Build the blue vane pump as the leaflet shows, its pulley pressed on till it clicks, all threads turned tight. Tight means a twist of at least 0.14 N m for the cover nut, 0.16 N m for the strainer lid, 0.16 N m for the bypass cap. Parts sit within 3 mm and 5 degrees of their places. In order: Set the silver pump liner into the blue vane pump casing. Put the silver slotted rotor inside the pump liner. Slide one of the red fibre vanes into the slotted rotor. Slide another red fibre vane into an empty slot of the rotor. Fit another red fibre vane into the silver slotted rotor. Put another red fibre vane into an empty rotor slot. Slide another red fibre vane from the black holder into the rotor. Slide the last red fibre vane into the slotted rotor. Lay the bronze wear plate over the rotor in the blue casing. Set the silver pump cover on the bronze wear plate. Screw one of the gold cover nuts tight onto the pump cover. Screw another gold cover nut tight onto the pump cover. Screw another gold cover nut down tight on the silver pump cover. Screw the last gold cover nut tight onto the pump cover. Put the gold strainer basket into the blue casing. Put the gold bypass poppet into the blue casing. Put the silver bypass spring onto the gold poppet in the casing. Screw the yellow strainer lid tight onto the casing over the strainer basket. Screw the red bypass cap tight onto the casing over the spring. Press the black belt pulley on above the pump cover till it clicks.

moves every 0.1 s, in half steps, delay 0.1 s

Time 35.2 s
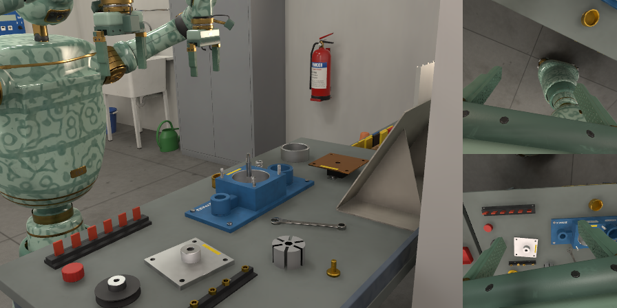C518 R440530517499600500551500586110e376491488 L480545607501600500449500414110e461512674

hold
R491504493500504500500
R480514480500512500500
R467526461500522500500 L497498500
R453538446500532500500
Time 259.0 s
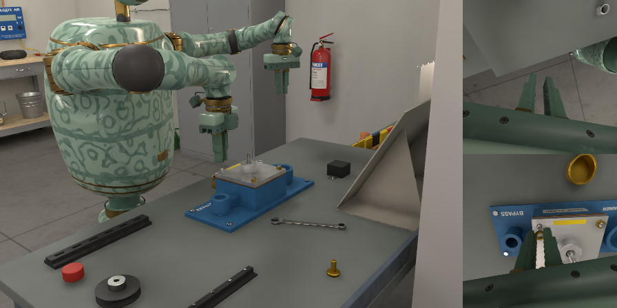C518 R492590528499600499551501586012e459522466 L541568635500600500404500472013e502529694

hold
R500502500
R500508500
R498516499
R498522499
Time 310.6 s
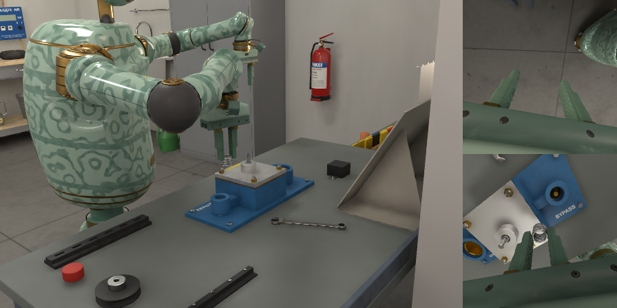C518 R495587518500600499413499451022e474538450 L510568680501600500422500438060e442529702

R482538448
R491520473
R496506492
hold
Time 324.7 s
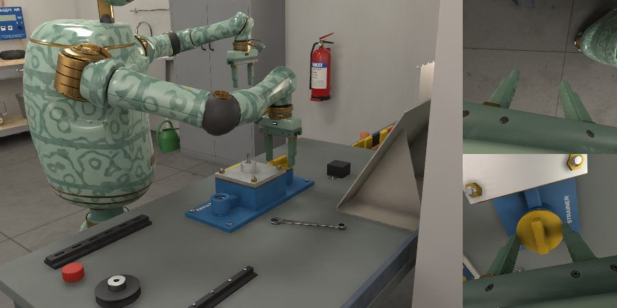C518 R532602554500600499425500566064e493551494 L510568680501600500422500438060e442529702

R500498500500456500500
R500498500500416500500
R500500500501396498500
R498500499501394498500
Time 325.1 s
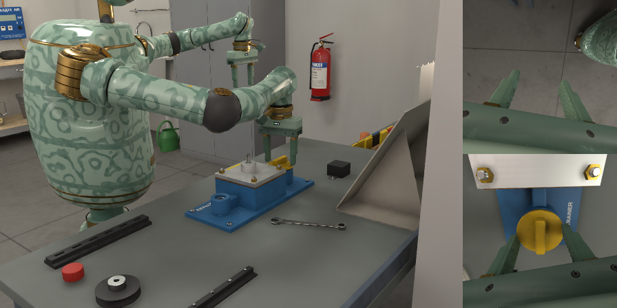C518 R532602554499600499408500540064e494548493 L510568680501600500422500438060e442529702

R498498499500394500500
R499498502500392500500
R499498502500392500500
R500498500501394498500
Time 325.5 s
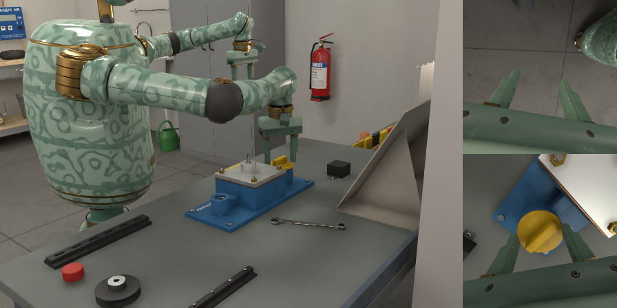C518 R532602554499600499407499463064e495543493 L510568680501600500422500438060e442529702

R498500499501394498500
R498500499500392500500
R500498500500392500500
R499498502501394498500
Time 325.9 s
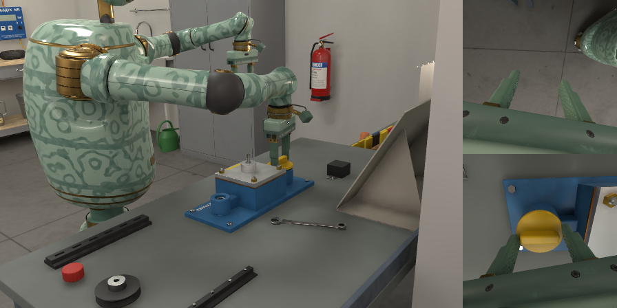C518 R532602554499600499460499408064e496538493 L510568680501600500422500438060e442529702

R499498502501394498500
R498500499500392500500
R500498500500394500500
R500498500500394500500
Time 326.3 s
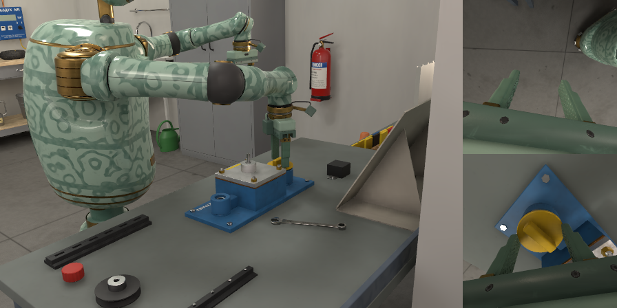C518 R532602554499600499527500404064e496534493 L510568680501600500422500438060e442529702

R498498499500394500500
R498500499500392500500
R500498500503392500500
R500498500502392501500
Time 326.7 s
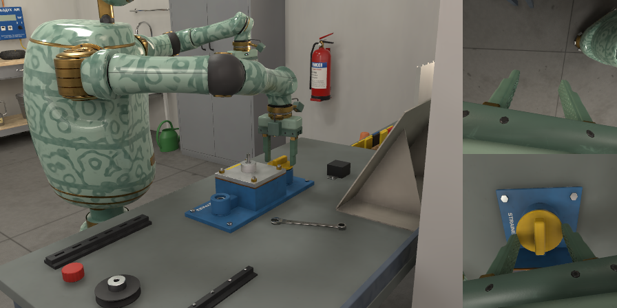C518 R532602554499600499592500460064e497530494 L510568680501600500422500438060e442529702

R498500499500392500500
R497500500501392498500e502494504
R497500500501394498500
R500498500500400500500
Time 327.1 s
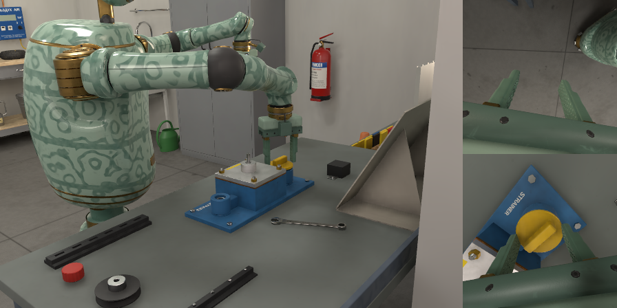C518 R532602554499600499593501537064e497528495 L510568680501600500422500438060e442529702

R500500500500436500500
R500502500500476500500
hold
hold
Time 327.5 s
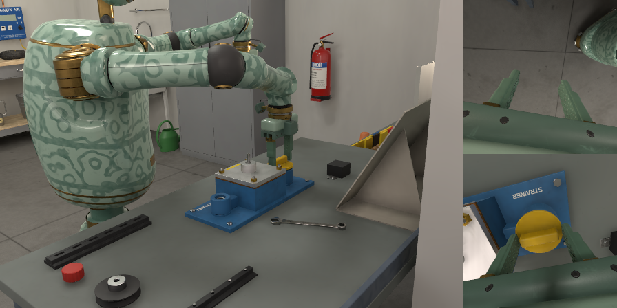C518 R532602554500600499566501575064e497526495 L510568680501600500422500438060e442529702

R498500499500500500460
R498500499500500500460
R500500500500500500460
R500500500500500500490
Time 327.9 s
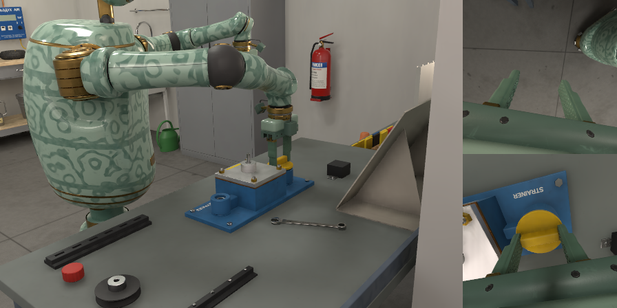C518 R532603554499600499566501576053e497527495 L510568680501600500422500438060e442529702

R500500500500508500490
R500500500500544500490
R500500500500584500500
R500500500500602500500
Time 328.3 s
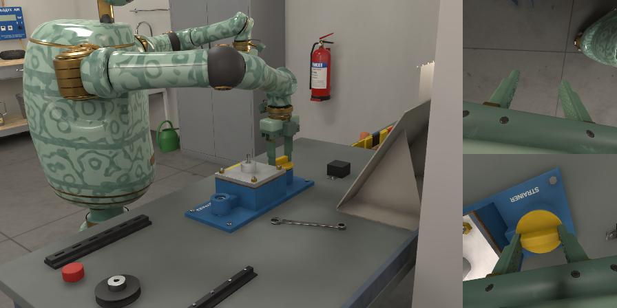C518 R532603554499600499580501560053e497527495 L510568680501600500422500438060e442529702

R500500500500606500500
R500500500500608500500
R500498500500608500500
R500498500499608502500e500520497
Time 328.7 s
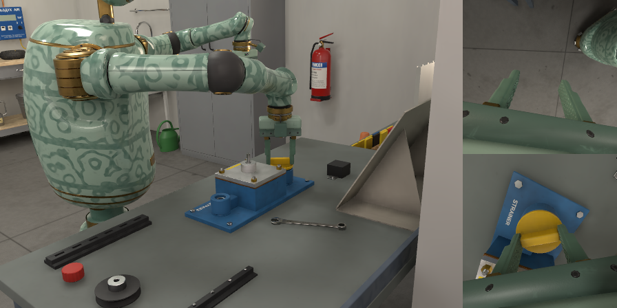C518 R532603554499600499600501496053e497529494 L510568680501600500422500438060e442529702

R500498500499606502500
R500498500499606502500
R500498500499608502500
R500498500499608502500
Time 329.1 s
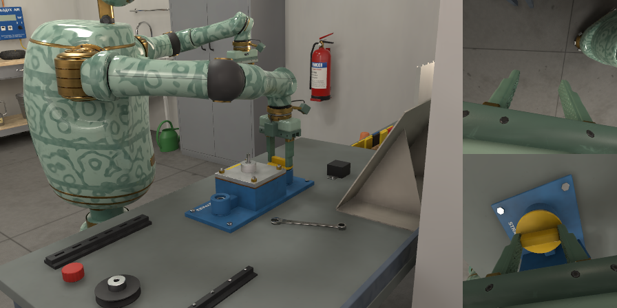C518 R532603554500600500561500421053e496533493 L510568680501600500422500438060e442529702

R500498500500608503500 L500500500
R500498500500608503500
R500498500500606503500
R500498500500608503500
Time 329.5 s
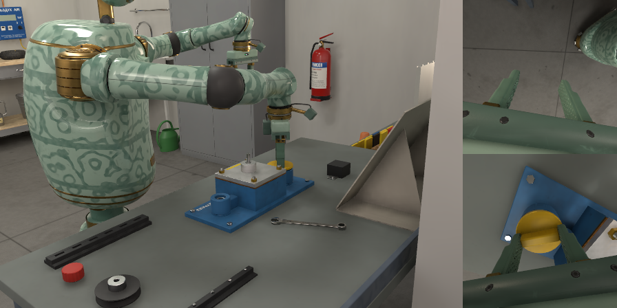C518 R532603554500600499486499401053e496537493 L510568680501600500422500438060e442529702

R500498500500608503500
R500498500500606503500
R500498500500608503500e494528501
R500498500502608501500
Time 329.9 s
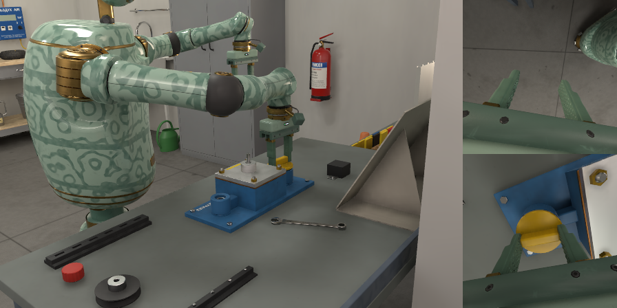C518 R532603554500600499427499432053e496540493 L510568680501600500422500438060e442529702

R500498500502606501500
R500498500502608501500
R500498500502608501500
R500496500502606501500
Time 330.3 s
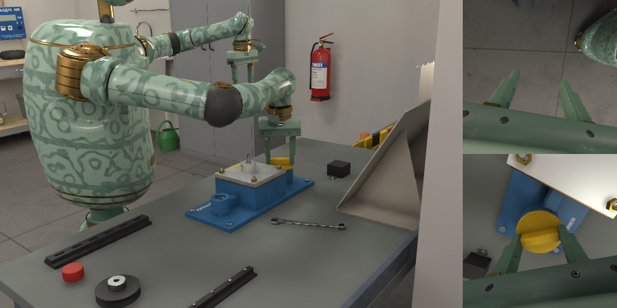C518 R532603554500600499401500514053e495546493 L510568680501600500422500438060e442529702

R501496498502600501500
R501496498502564501500
R501496498502524501500
hold
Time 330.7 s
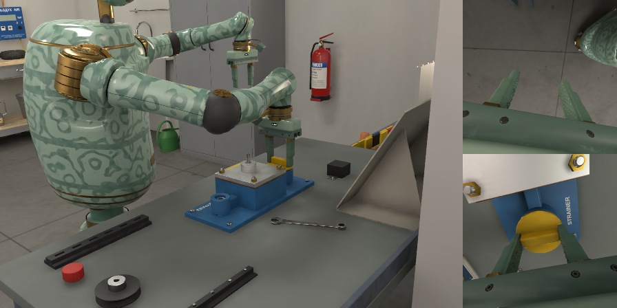C518 R532603554500600499424501565053e494550494 L510568680501600500422500438060e442529702

hold
R501496498502498501511
hold
hold
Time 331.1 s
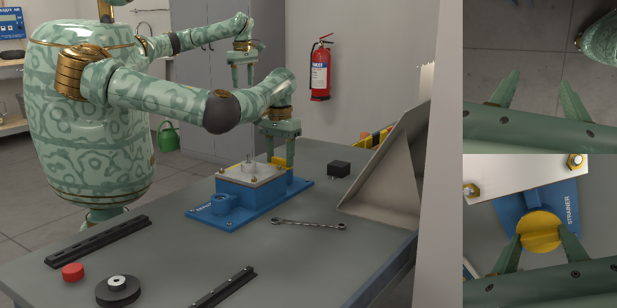C518 R532603554500600499425501566064e494550494 L510568680501600500422500438060e442529702

hold
R499500502502492501500
R499500502500456500500
R497500500501416498500
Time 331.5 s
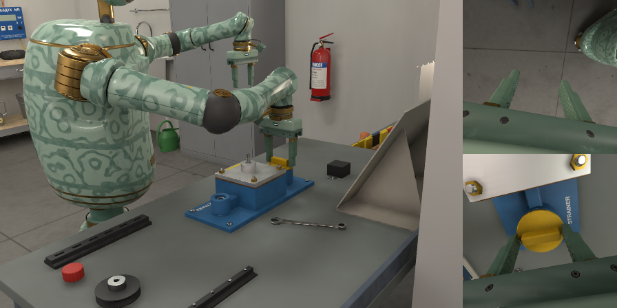C518 R532603554499600500421500562064e494550494 L510568680501600500422500438060e442529702

R497498500501396498500
R498498499500394500500
R500498500500392500500
R500500500500394500500
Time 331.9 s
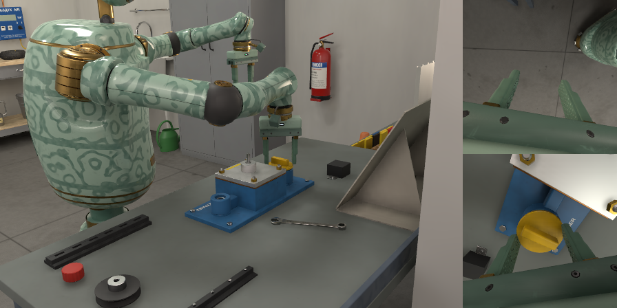C518 R532603554499600499400499492064e495545493 L510568680501600500422500438060e442529702

R499500502501394498500
R497498500501394498500
R498498499500392500500
R498498499500392500500
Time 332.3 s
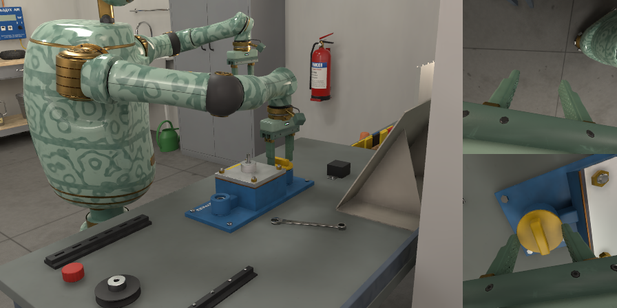C518 R532603554500600500435499424064e496540493 L510568680501600500422500438060e442529702

R499498502500394500500
R500498500500394500500
R500498500500392500500e500490500
R498498499503392500500
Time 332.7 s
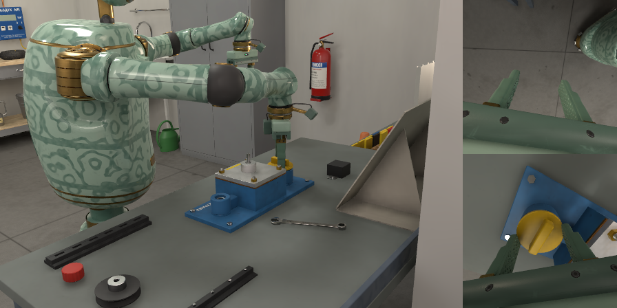C518 R532603554499600499498499400064e496536493 L510568680501600500422500438060e442529702

R498500499503394500500
R500500500500394500500
R499500502500392500500
R500498500501392498500
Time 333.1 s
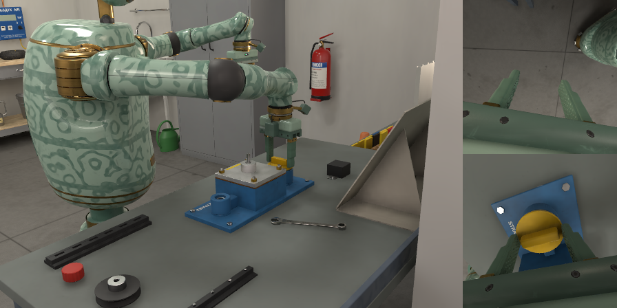C518 R532603554499600499576500435064e496533494 L510568680501600500422500438060e442529702

R498498499501392498500
R498498499500394500500
R499498502500394500500
R500500500500394500500
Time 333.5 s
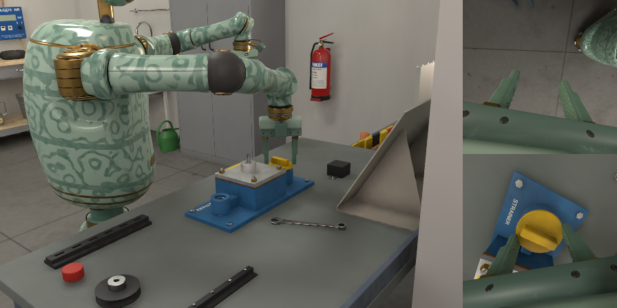C518 R532603554499600499600501507064e497529494 L510568680501600500422500438060e442529702

R498498499500392500500
R498500499500400500500
R500498500500436500500
R500498500500474500500
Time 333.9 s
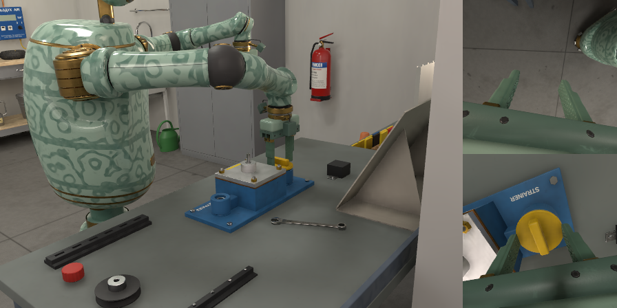C518 R532603554499600499569501572064e497527495 L510568680501600500422500438060e442529702

hold
R498500499502502501460
R498500499500502500460
R498500499500500500460
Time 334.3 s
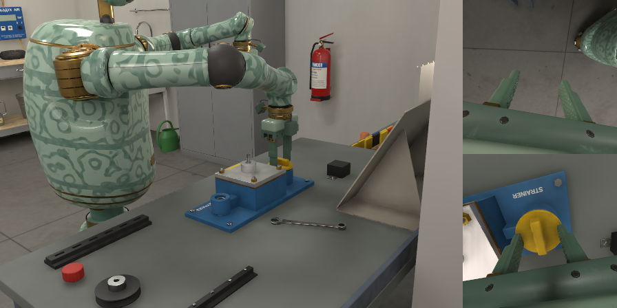C518 R532603554499600499566501575037e497526496 L510568680501600500422500438060e442529702

R499498502500500500475
hold
hold
R499498502500508500500
R499498502500544500500
